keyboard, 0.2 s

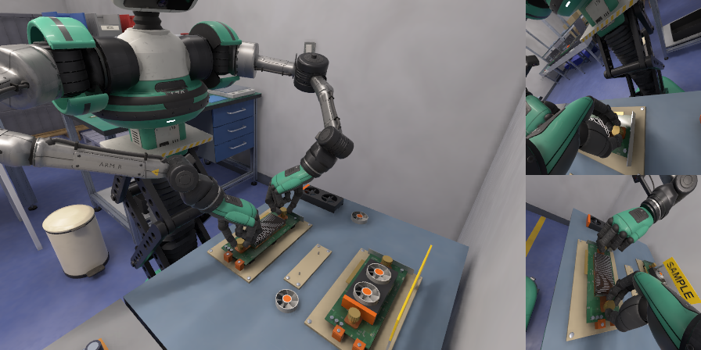R -49 421 474, -1 100 0, 95 0 32, 11, tips 15 35 124, 24 61 125, 6 60 125, -10 43 56, -22 42 51. L 60 419 598, -1 100 0, 100 1 -8, 12, tips 15 -33 124, 24 -60 126, 6 -60 125, -10 -43 56, -22 -41 51. Base. Camera 471, 0 47 88, 100 -1 0

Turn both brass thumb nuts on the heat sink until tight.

R> e15 x11 thumb 0 -1 1 L> e16 x12 thumb 0 -4 -1 index -1 2 0 middle 0 1 0
